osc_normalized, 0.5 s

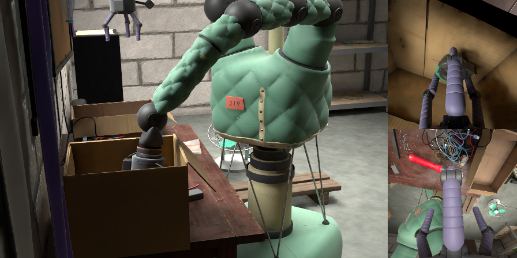R 289 -402 417, 0 0 -100, 0 -100 0, 102. L 685 -28 45, 22 0 -98, -98 -1 -22, 63. Camera 1621 764 639, -79 -54 -29, -55 83 -2

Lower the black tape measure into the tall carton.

[0.000, 0.000, 0.000, 0.000, 0.000, 0.000, -1.00, 0.001, -0.001, -0.081, 0.000, 0.000, 0.000, 0.00]
